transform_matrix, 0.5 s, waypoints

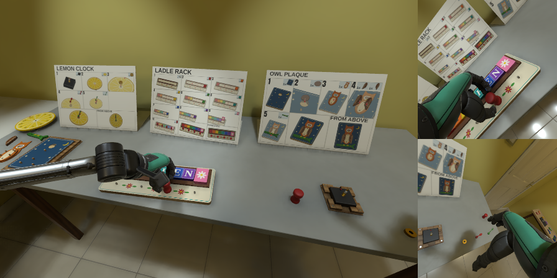R 421 -411 270, -1 0 -100, 69 -72 -1, 96, tips 15 -12 123, 21 106 124, 4 106 125, -13 107 122, -28 104 102. L 442 231 56, 2 4 -100, -98 20 -2, 38, tips 15 -20 124, 24 -73 126, 6 -73 125, -10 -40 66, -21 -39 59. Base. Head 11 32. Camera 149 18 494, 76 17 -63, 20 -98 -3
right matrix: 0.720 0.693 -0.007 0.421 0.693 -0.720 0.002 -0.411 -0.004 -0.006 -1.000 0.270; gripper: 0.096; thumb: 0.015 -0.012 0.123; index: 0.021 0.106 0.124; middle: 0.004 0.106 0.125; ring: -0.013 0.107 0.122; little: -0.028 0.104 0.102
left matrix: -0.202 -0.979 0.024 0.442 -0.979 0.203 0.036 0.231 -0.040 -0.016 -0.999 0.056; gripper: 0.038; thumb: 0.015 -0.020 0.124; index: 0.024 -0.073 0.126; middle: 0.006 -0.073 0.125; ring: -0.010 -0.040 0.066; little: -0.021 -0.039 0.059
base: 0.000 0.000 0.000
head: 0.199 0.551

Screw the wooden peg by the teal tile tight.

right matrix: 0.720 0.694 -0.007 0.421 0.694 -0.720 0.002 -0.411 -0.004 -0.007 -1.000 0.270
left matrix: 0.604 -0.796 0.030 0.442 -0.797 -0.603 0.029 0.229 -0.005 -0.042 -0.999 0.058; gripper: 0.026; thumb: 0.015 -0.022 0.124; index: 0.024 -0.063 0.126; middle: 0.006 -0.063 0.125; ring: -0.011 -0.040 0.066
head: 0.201 0.549
